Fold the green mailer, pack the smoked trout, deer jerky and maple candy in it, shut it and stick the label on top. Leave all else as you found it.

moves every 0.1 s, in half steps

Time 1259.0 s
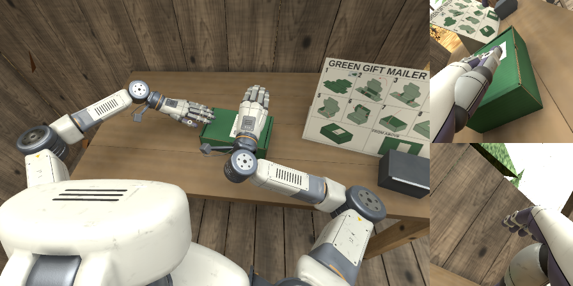C553 R510627379524553581515415551096t515488623i521606624m504606626r487607621l473602604e571651305 L455662395529596496405529514028t555396574i526359600m505347602r483355598l460378587e358620347

L389492508498490499500e436498448
L390490509500492500500i500500499l500499498
L389490511500492500500
L394492507498492499500i501500500
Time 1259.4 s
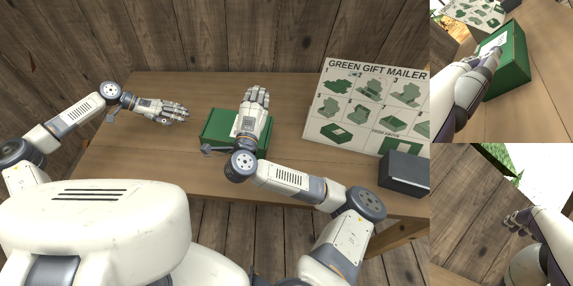C553 R511627379524553581515415551096t515488623i521606624m504606626r487607621l473602604e571651305 L429660397530595498405530507027t555396574i526361603m505347602r483355598l460378586e346620336

L429494505498494499500i501495494l500499499
hold
Ll500498498
Ll500498498
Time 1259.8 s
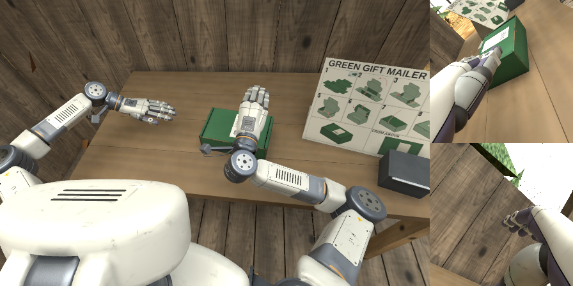C553 R510627379524553581515415551096t515488623i521606624m504606626r487607621l473602604e571651305 L420659397531595498405531505028t555396574i526359600m505347602r483355598l460377586e342620333

Li500501500
hold
Li500497496
R499498497 L500500500l500501500
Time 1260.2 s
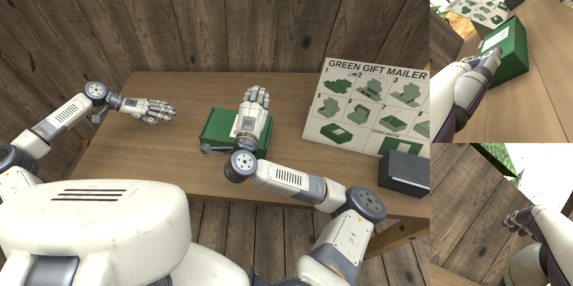C553 R510627379524553581515415551096t515488623i521606624m504606626r487607621l473602604e571651305 L420659398531595498405531505027t555396574i526362603m505347602r483355598l460376584e342620333

R500496496
L498500499l500501501
hold
hold
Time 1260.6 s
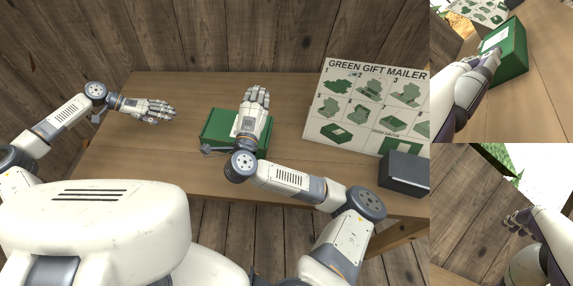C553 R511626378524553581515415551096t515488623i521606624m504606626r487607621l473602604e571651305 L420659397531595498405531505028t555396574i526360601m505347602r483355598l460377585e342620333

hold
hold
hold
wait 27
Li500501500
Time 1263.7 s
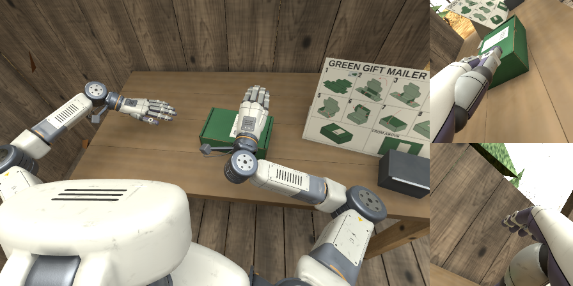C553 R511626378524553581515415551096t515488623i521606624m504606626r487607621l473602604e571651305 L420659397531595498405531505028t555396574i526359601m505347602r483355598l460377585e342620333

Li501497496
hold
hold
hold
Li500497496
Li500501500
Li500497496
hold
hold
hold
hold
Li500501500
Li500497496
hold
hold
hold
Li500501500
Li501497496
hold
hold
Li500497496
hold
Li500501500
Li500497496
hold
hold
hold
hold
Li500501500
Li501497496
hold
hold
Li500497496
Li500501500
Li500497496
hold
hold
hold
Li500501500
Li500497496
hold
hold
hold
Li500501500
Li501498497
Li501497496
hold
hold
hold
Li500497496
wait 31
Li500501500
Li500497496
hold
hold
hold
hold
hold
Li500501500
Li501497496
hold
hold
hold
hold
Li500501500
Li500497496
hold
hold
hold
Li500501500
Li500497496
hold
hold
hold
hold
Li500501500
hold
Li501497496
hold
hold
hold
hold
Li500497496
done
